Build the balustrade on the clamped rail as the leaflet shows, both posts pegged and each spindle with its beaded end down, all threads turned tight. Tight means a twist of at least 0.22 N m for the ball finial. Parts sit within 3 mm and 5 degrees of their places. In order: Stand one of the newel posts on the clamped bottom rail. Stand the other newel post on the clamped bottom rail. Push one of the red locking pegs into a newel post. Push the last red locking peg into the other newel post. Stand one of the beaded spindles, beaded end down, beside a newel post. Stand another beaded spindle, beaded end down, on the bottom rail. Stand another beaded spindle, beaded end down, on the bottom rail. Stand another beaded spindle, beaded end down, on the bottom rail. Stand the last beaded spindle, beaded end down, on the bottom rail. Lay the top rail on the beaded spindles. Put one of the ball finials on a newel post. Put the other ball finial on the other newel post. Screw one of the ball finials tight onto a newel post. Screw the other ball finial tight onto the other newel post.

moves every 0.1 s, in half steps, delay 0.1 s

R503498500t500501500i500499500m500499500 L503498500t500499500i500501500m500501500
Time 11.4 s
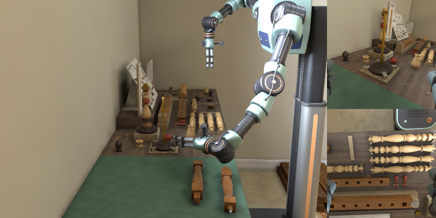C515 R569584808500600500495500400126t500425646i512574647m488574647e629491847 L529635630455507589589497545126t500575645i512426647m488426647e604578613

R499502501499502501500t500509500i500491500m500491500 L504502496499498501500t500491500i500509500m500509500
R490510504494502503500t500512500i500488500m500488500 L508508490496496501500t500488500i500512500m500512500
R480526510487506506500t500511500i500489500m500489500 L514516482490490504500t500489500i500511500m500511500
R468542516480510510500t500508499i500490499m500490499 L520522471484484509500t500492500i500511500m500511500
R464554520472512514500t500506500i500489500m500489500 L526522463478480512500t500493500i500511500m500511500
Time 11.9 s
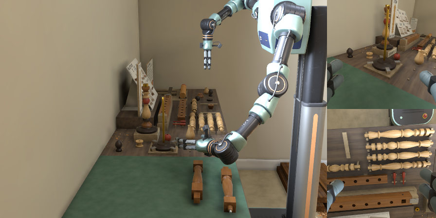C515 R565589809497600493491493401106t500438646i512561647m488561647e629494848 L531638627450511586587501550107t500563646i512439647m488439647e608579612

R464564522470512517500t500506500i500489500m500489500 L525518459475478514500t500494500i500511500m500511500
R472570523471514519500t500506500i500488500m500488500 L522510461474480516500t500494500i500511500m500511500
R481572520474516519500t500507500i500489500m500489500e552604507 L517504463474480516500t500494500i500511500m500511500
R488574514472518520500t500508500i500489500m500489500e544584501 L516498467472482517500t500493500i500511500m500511500
R498568510475518523500t500508500i500489500m500489500e524540500 L514488474474484519500t500492500i500511500m500511500
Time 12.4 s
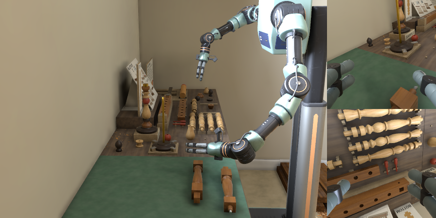C515 R556608814478592468482464408080t500447646i512544647m488544647e638517851 L536642617433521571574526562080t500553646i512455647m488455647e627580606

R505562509478518523500t500509500i500495500m500495500e520518498 L509482478472484517500t500491500i500505500m500505500
R510560508479522525500t500509500i500496500m500496500e534538496 L507480480472482517500t500491500i500505500m500505500
R511554503483524526500t500509500e547554489 L505478487471484516500t500491500
R514542501488524525500t500499500i500497500m500497500e552554485 L505474493470486514500t500500499i500502500m500502500
R514536501489526524500t500505499i500492499m500492499e552548482 L503472497470486511500t500495499i500507499m500507499
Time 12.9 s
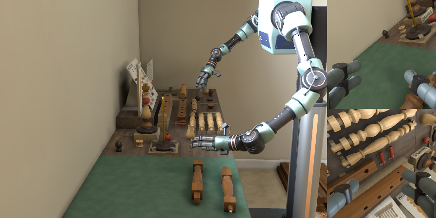C515 R557624816452577458476443421059t500460646i512536647m488536647e647529850 L537637611420527554559554561059t500540646i512464647m488464647e643574599

R514530501492530524500t500504500i500499500m500499500e552546480 L500476500468484510500i500501500m500501500
R514522501495532521500t500508499i500496499m500496499 L500480503467486506500t500492499i500505499m500505499
R514516501496532520500t500502500i500503500m500503500 L501484504467488503500t500498500i500498500m500498500
R514514503499534517500 L501488504466488498500
R517510506502536514500 L503494503466488496500
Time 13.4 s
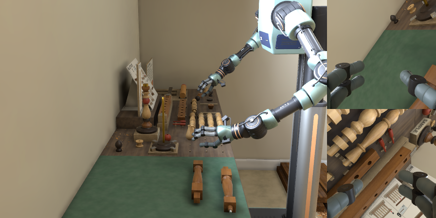C515 R560630817427563472468433433051t500465645i512532646m488532646e661541844 L537632611413535534548574547050t500535645i512468646m488468646e652566594

R517504506502536511500 L504498502466490493500i500498500m500498500
R515502505502536509500 L504502499466492490500
R515500505504538504500 L505506493467492487500
R518498505506538500500 L505510490468494486500
R520498504506538497500 L506512486468496483500
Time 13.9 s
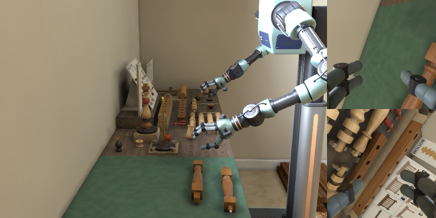C515 R564631819418557502452432445053t500464645i512534646m488534646e673550835 L538633610415551512552581526054t500536645i512465646m488465646e655563592

R518498499503538494500 L506514483468496480500
R517494495503538492500 L505516479470496479500
R517492489502536487500 L504518478473496479500
R515490484499534484500 L505520473473496479500
R512488478497534481500 L504522472473496476500
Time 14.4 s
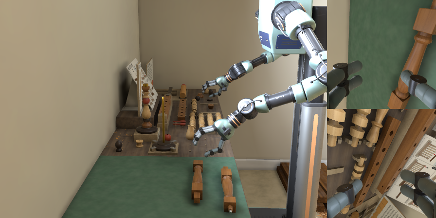C515 R570631819429563531430438464054t500464645i512534646m488534646e681562821 L539638604426566493566575506054t500536645i512465646m488465646e654566594

R510484472494532478500 L504526472476496473500
R506482468491530478500 L503528473477498472500
R499480463490526480500 L501530475479498471500
R495478456485524478500 L500532479482496468500
R491476454485522478500 L499532487487498468500
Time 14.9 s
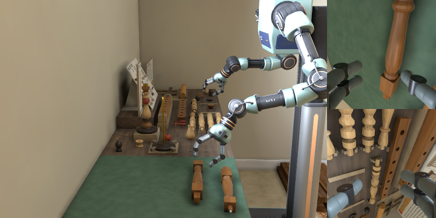C515 R572626810453578542413452491054t500464645i512534646m488534646e679579800 L541646596445580475583555493054t500536645i512465646m488465646e649574601

R489474456484520479500 L496532496491498470500
R490478460487514485500 L496526501495498474500
R494486473491508490500 L497516506498500483500
R498492486495506494500 L500508506498500491500
hold
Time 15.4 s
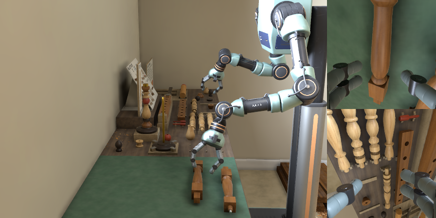C515 R569621800470588537407465508054t500464645i512534646m488534646e664590780 L540654596464588470593535491054t500536645i512465646m488465646e638583610

L504498502500500500500
hold
R501498501
hold
hold
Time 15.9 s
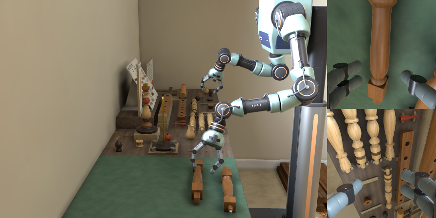C515 R569621799471588537407465509054t500464645i512534646m488534646e663591779 L540654596465588469593534491054t500536645i512465646m488465646e638583611

L501494501
hold
hold
hold
L500504500
L496510498
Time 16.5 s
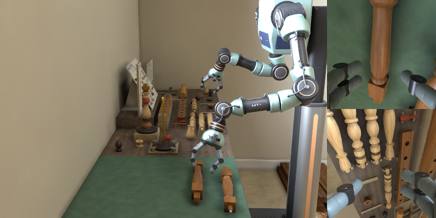C515 R569621799471588537407465509054t500464645i512534646m488534646e663591779 L540653596465588469593534491054t500536645i512465646m488465646e638583611

L492516497
L489522494
L488526492
L488526492
L489524491
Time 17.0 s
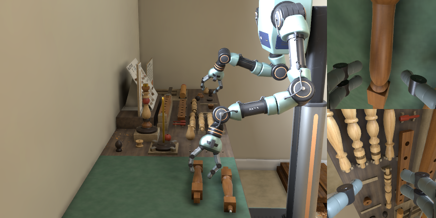C515 R569621799471588537407465509054t500464645i512534646m488534646e663591779 L537659594465588469594534491054t500536645i512465646m488465646e634585614

L492522491t500496500i500504500m500504500
L495516494t500495500i500505500m500505500
L497508497
L500502500t500495500i500505500m500505500
Lt500496500i500505500m500505500
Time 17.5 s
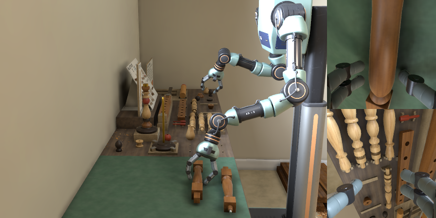C515 R569621800471588537407465509054t500464645i512534646m488534646e663591779 L535665592465588469593534491046t500532645i512469646m488469646e630586616

Lt500496500i500505500m500505500
Lt500496500i500505500m500505500
Lt500496500i500505500m500505500
L503498500t500496500i500505500m500499500
Lt500501500i500500501m500501500
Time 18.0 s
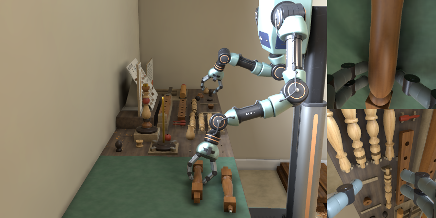C515 R569621800471588537407466509054t500464645i512534646m488534646e663591779 L535665593465588469593534491034t500527645i512476647m488475647e630586617

Lt500491497i500506498m500508498
Lt500482493i500514495m500516495
Lt500475490i500520492m500521493
L503498500i500519493
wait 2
L503492500
L503484500
L498470504
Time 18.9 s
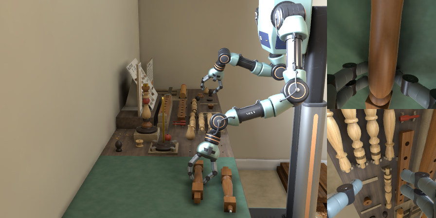C515 R569621799471588537407465509054t500464645i512534646m488534646e663591779 L535664592465588469594534491030t500524644i512477646m488476646e630586616

L494456511503502500500
L483440523507504502500
L476432533508506503500
L468426542511508503500
L465424548513508502500
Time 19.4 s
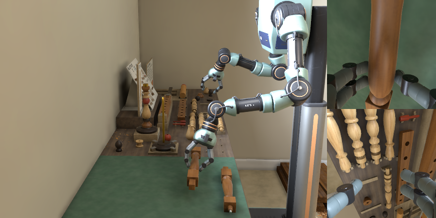C515 R569621799471588537407465509054t500464645i512534646m488534646e663591779 L531651598463589475593536489030t500524644i512477646m488476646e631584612

L465426551513508502500
L462424554514508503500
L462424551514508503500
L462422551513508502500
L467430547513508502500
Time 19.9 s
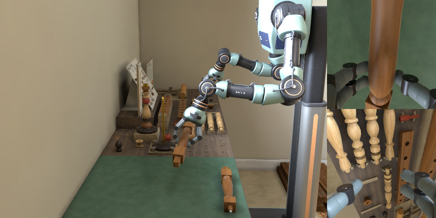C515 R569621799471588537407465509054t500464645i512534646m488534646e663591779 L520631612459591489591539487030t500524644i512477646m488476646e624583611

L473440541513508502500
L480454532510506502500
L489470521
L495484510
L500492503
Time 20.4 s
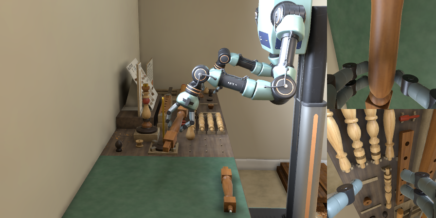C515 R569621799471588537407465509054t500464645i512534646m488534646e663591779 L514619621458591498590541486030t500524644i512477646m488476646e616582613

hold
hold
B500501500
B500505500
B500510500
B500515500
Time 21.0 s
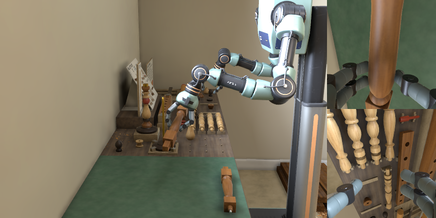C515 R569621799471588537407466509054t500464645i512534646m488534646e663591778 L514619620458591498590541486030t500524644i512477646m488476646e616582612

B499521500
B499526500
B499531500
B499535499
B499541499
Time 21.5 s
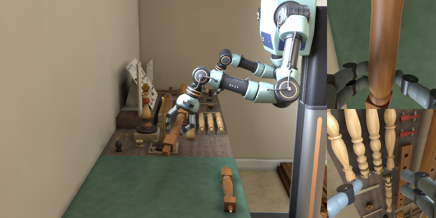C515 R569621785471588537407465509054t500464645i512534646m488534646e662591766 L514619606458591498590541486030t500524644i512477646m488476646e616582600

B499545500
B499548500
B499552499
B499557499
B499560500
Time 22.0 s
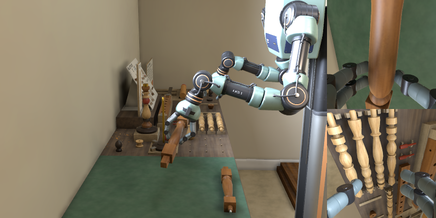C515 R568621759471588537407466509054t500464645i512534646m488534646e662591741 L512619581458591498590541485030t500524644i512477646m488476646e614582575

B499563500
B499565499
B498568499
B498569500
B498571500
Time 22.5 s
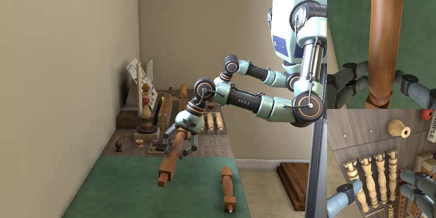C515 R567621724471588537407466509054t500464645i512534646m488534646e661591706 L511619545458591498590541485030t500524644i512477646m488476646e613582541

B498572499
B498574499
B499574499
B499573500
B498573500
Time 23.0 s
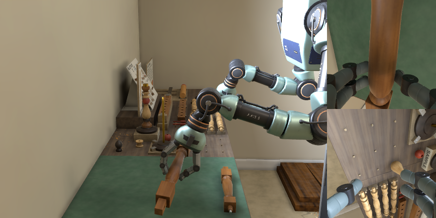C515 R566621683471588538407465509054t500464645i512534646m488534646e659591666 L509619505458591499590541485030t500524644i512477646m488476646e611582501

B498574499
B499572499
B499570500
B498569500
B498567499
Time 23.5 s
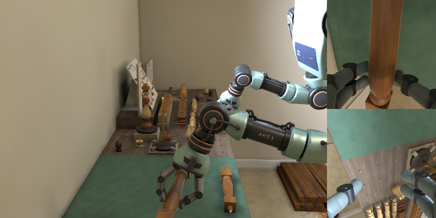C515 R564621644471588538407465509054t500464645i512534646m488534646e658591627 L507619465458591499590541485030t500524644i512477646m488476646e609582461

B499565499
B499562499
B498560500
B498556500
B499551499
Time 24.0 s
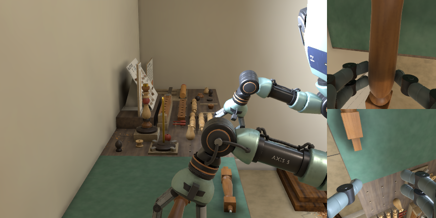C515 R563621610471588538407466510054t500464645i512534646m488534646e656591591 L506619432458591499590541485030t500524644i512477646m488476646e608582426

B499548499
B499543500
B499540500
B499535500
B500530500
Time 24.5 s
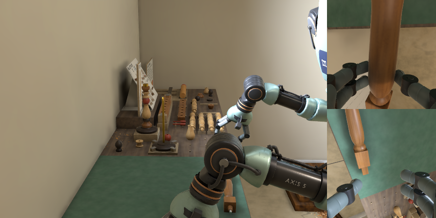C515 R562621586471588538407466510054t500464645i512534646m488534646e655591566 L504619408458591499590541485030t500524644i512477646m488476646e606582401

B500525500
B500520499
B499515499
B500510500
hold
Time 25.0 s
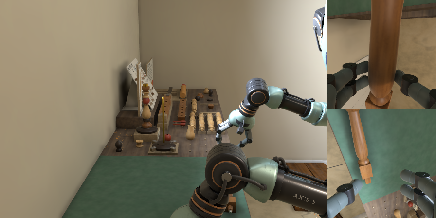C515 R561621574472588538407466510054t500464645i512534646m488534646e655591553 L504619396458591499590541484030t500524644i512477646m488476646e605582388

hold
hold
hold
hold
hold
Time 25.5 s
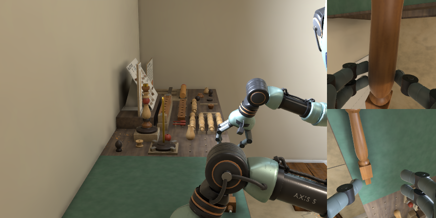C515 R561621574471588538407466510054t500464645i512534646m488534646e654591552 L504619396458591499590541484030t500524644i512477646m488476646e605582387

R504510499
R507526502
R510546502
R513564502
R514580501
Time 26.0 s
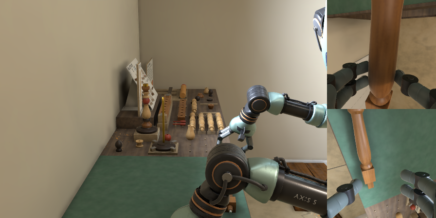C515 R562629574472588538407466510054t500464645i512534646m488534646e657590551 L504619396458591499590541484030t500524644i512477646m488476646e605582387

R516586499
R516582499
R514574501
R511554501
R508534500
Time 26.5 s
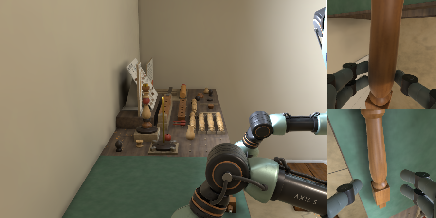C515 R566651574472588538407466510054t500464645i512534646m488534646e661589548 L504619396458591499590541484030t500524644i512477646m488476646e605582387

R506514500
hold
hold
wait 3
R503498503
hold
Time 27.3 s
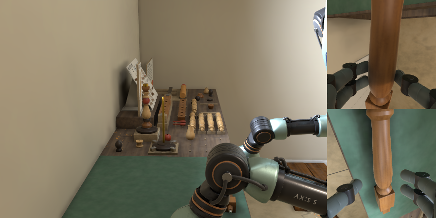C515 R566654574471588538407466510054t500464645i512534646m488534646e661589548 L504619396458591499590541484030t500524644i512477646m488476646e605582387

Lt500477492i500520493m500520493
hold
hold
R498502504
R495508507
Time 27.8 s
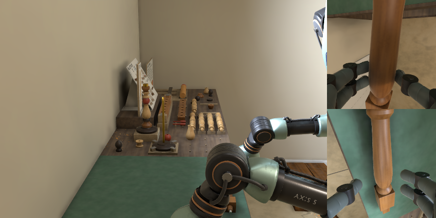C515 R566654574471588538407466510054t500464645i512534646m488534646e662589548 L504619396458591499590541484030t500525645i512478646m488477646e605582387

R494518511
R491524514
R488526514499500499500
R490526512
R492526512
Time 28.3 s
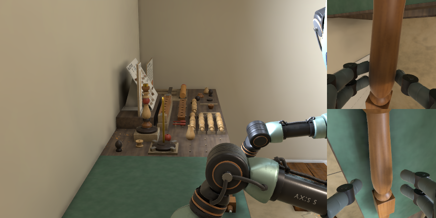C515 R564659577472588537406466510054t500464645i512534646m488534646e658590551 L504619396458591499590541484030t500525645i512478646m488477646e605582387

R495524513t500504500i500496500m500496500
R497516508t500505500i500495500m500495500
R498508504t500505500
R500504503t500505500i500495500m500495500
Rt500505500i500495500m500495500
